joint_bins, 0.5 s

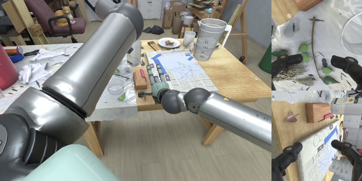R joints 81 -2 -95 89 -29 -40 106, 561 304 128, 56 64 -53, 34 40 85, 52, tips 0 -36 145, 23 102 129, 0 34 146, -23 102 129. L joints 105 9 107 61 72 16 -147, 609 586 124, 14 8 -99, -95 -26 -16, 45, tips 0 33 129, 23 -103 129, 0 -30 131, -23 -103 129. Torso joints 666. Camera 120 55 595, 56 46 -70, 63 -77 0

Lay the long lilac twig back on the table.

done
